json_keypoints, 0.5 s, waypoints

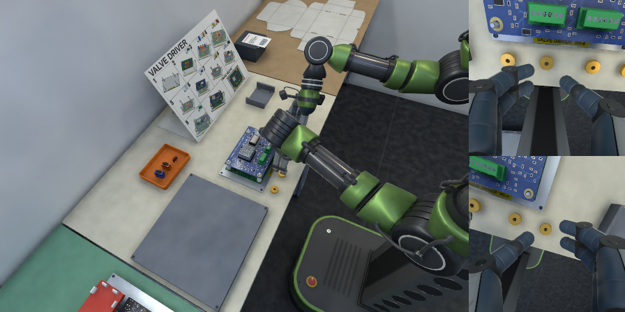R 415 -117 83, 14 3 -99, 41 -91 3, 31, tips 0 -24 145, 12 23 147, -12 24 147. L 399 24 56, -1 1 -100, -1 -100 -1, 31, tips 0 24 146, 12 -23 147, -12 -23 147. Base. Camera 283 507 766, 30 -50 -81, -88 -46 -5
{"right": {"points": [398.2, -120.5, 201.8, 404.4, -93.4, 82.3, 425.0, -139.7, 83.7], "thumb": [0.0, -24.4, 145.4], "index": [11.5, 23.4, 146.7], "middle": [-11.5, 23.5, 146.6]}, "left": {"points": [400.4, 23.4, 175.9, 398.7, -1.1, 55.7, 399.1, 49.6, 56.1], "thumb": [0.0, 24.4, 145.6], "index": [11.5, -23.4, 146.8], "middle": [-11.5, -23.4, 147.0]}, "base": [0.0, 0.0, 0.000]}

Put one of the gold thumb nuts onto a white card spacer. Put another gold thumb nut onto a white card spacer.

{"right": {"points": [399.7, -119.1, 168.2, 399.8, -92.3, 48.5, 399.9, -143.6, 48.0], "thumb": [0.0, -24.6, 145.1], "index": [11.5, 22.8, 147.0], "middle": [-11.5, 23.2, 146.9]}, "left": {"points": [399.3, 23.5, 167.2, 398.7, -1.5, 47.1, 398.9, 49.1, 47.3], "index": [11.5, -22.6, 146.7], "middle": [-11.5, -22.6, 146.9]}, "base": [-0.1, 0.2, 0.000]}
